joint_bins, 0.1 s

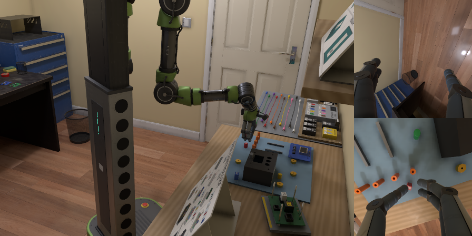R joints 41 -10 107 30 -74 119, 381 -426 926, -3 -9 -100, -96 -28 5, 18, tips 0 -18 145, 12 17 146, -12 17 147. L joints 81 -1 88 0 -83 -46, 217 648 876, 54 41 -74, -62 -40 -67, 126, tips 0 75 145, 12 -74 147, -12 -74 147. Torso joints 781. Base. Camera -723 -1295 1620, 56 72 -41, 80 -60 3

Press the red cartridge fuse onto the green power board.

127 128 126 128 130 128 38 128 128 128 128 128 128 128 128 128 128 128 128 128 128 128 255 128 128 128 128 128 128 128 128 128 128 128 128 128
